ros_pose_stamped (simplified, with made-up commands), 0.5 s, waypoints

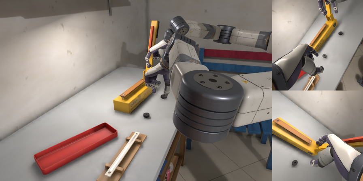R 635 -99 161, 0 0 -100, 100 2 0, 66, tips 15 6 124, 24 87 125, 6 87 125, -10 40 67, -21 39 59. L 507 153 143, 0 0 -100, -92 38 0, 28, tips 15 -17 124, 15 -77 125, 7 -43 74, -10 -40 66, -22 -39 60. Base. Camera 225 806 475, 46 -78 -41, -87 -50 -3
right_pose: {position: {x: 0.6352, y: -0.0985, z: 0.1605}, orientation: {x: -0.701, y: -0.713, z: 0.000, w: 0.002}}
right_gripper: {position: 0.0660}
right_thumb: {thumb_x: 0.0150, thumb_y: 0.0062, thumb_z: 0.1243}
right_index: {index_x: 0.0238, index_y: 0.0871, index_z: 0.1255}
right_middle: {middle_x: 0.0059, middle_y: 0.0873, middle_z: 0.1252}
right_ring: {ring_x: -0.0097, ring_y: 0.0402, ring_z: 0.0666}
right_little: {little_x: -0.0211, little_y: 0.0394, little_z: 0.0592}
left_pose: {position: {x: 0.5075, y: 0.1533, z: 0.1432}, orientation: {x: 0.555, y: -0.832, z: 0.001, w: 0.003}}
left_gripper: {position: 0.0280}
left_thumb: {thumb_x: 0.0148, thumb_y: -0.0170, thumb_z: 0.1240}
left_index: {index_x: 0.0147, index_y: -0.0766, index_z: 0.1254}
left_middle: {middle_x: 0.0066, middle_y: -0.0434, middle_z: 0.0743}
left_ring: {ring_x: -0.0097, ring_y: -0.0402, ring_z: 0.0658}
left_little: {little_x: -0.0216, little_y: -0.0392, little_z: 0.0596}
base: {forward: 0.0000, left: 0.0000, turn_left: 0.000}

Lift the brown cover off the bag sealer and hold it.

right_pose: {position: {x: 0.6947, y: 0.0158, z: 0.1176}, orientation: {x: -0.695, y: -0.719, z: 0.000, w: 0.000}}
right_gripper: {position: 0.0661}
right_thumb: {thumb_x: 0.0151, thumb_y: 0.0061, thumb_z: 0.1243}
right_index: {index_x: 0.0237, index_y: 0.0873, index_z: 0.1255}
right_ring: {ring_x: -0.0103, ring_y: 0.0407, ring_z: 0.0659}
right_little: {little_x: -0.0208, little_y: 0.0394, little_z: 0.0591}
left_pose: {position: {x: 0.5006, y: 0.1744, z: 0.1438}, orientation: {x: 0.538, y: -0.843, z: 0.001, w: 0.004}}
left_gripper: {position: 0.0285}
left_thumb: {thumb_x: 0.0146, thumb_y: -0.0169, thumb_z: 0.1240}
left_index: {index_x: 0.0147, index_y: -0.0764, index_z: 0.1254}
left_middle: {middle_x: 0.0066, middle_y: -0.0435, middle_z: 0.0736}
left_ring: {ring_x: -0.0098, ring_y: -0.0402, ring_z: 0.0659}
left_little: {little_x: -0.0215, little_y: -0.0394, little_z: 0.0596}
